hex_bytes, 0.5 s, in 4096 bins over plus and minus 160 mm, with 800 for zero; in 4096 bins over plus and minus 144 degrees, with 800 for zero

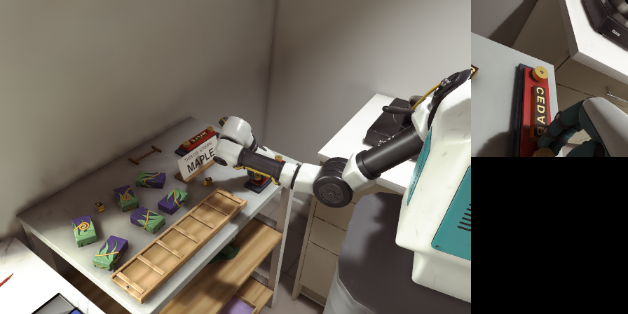R 102 748 963, -3 100 0, 88 2 48, 19, tips 15 29 124, 23 63 125, 6 64 125, -11 43 56, -22 42 51. Base. Camera 1654, 2 58 82, 100 -4 0

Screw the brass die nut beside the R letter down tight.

7FB7FD7CD8017FE7C8C807FD75782380A84480F80586781F800800800800800800800800800
